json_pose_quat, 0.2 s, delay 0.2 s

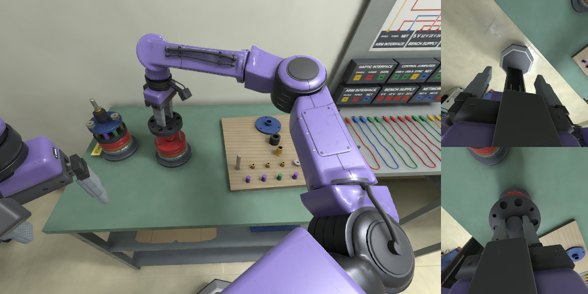R 617 -168 186, 9 7 -99, 59 -81 0, 35. L 350 85 306, 0 0 -100, 0 -100 0, 94. Base. Head -34 49. Camera 115 -44 593, 55 -37 -75, -56 -83 0
{"right": {"position": [0.617, -0.168, 0.186], "rotation": [0.020, -0.949, -0.310, -0.056], "gripper": 0.035}, "left": {"position": [0.350, 0.085, 0.306], "rotation": [0.000, 1.000, 0.000, 0.000], "gripper": 0.094}, "base": [0.000, 0.000, 0.000], "head": [-0.600, 0.848]}

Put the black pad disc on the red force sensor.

{"right": {"position": [0.617, -0.168, 0.179], "gripper": 0.026}, "left": {"position": [0.349, 0.085, 0.306]}}
